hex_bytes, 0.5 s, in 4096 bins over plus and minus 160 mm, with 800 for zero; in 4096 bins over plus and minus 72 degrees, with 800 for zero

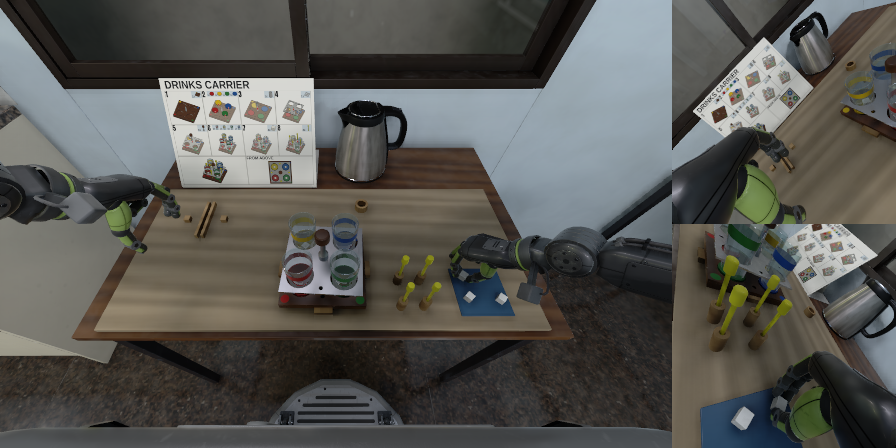R 294 552 291, 0 100 1, -72 0 70, 12, tips 15 32 124, 24 58 126, 6 59 126, -9 40 59, -21 40 53. L -316 371 285, 0 100 0, -26 0 -97, 64, tips 15 -7 125, 23 -86 126, 6 -87 126, -10 -40 66, -22 -39 59. Base. Head 0 52. Camera 585, 0 78 62, 100 0 0

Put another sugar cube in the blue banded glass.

7FD7FF61E800800800FFF8008008008008008008008008007F480C7ED7FB80E7F4800800800800800800544800800800800800800800800800800800800800800800800800800800800
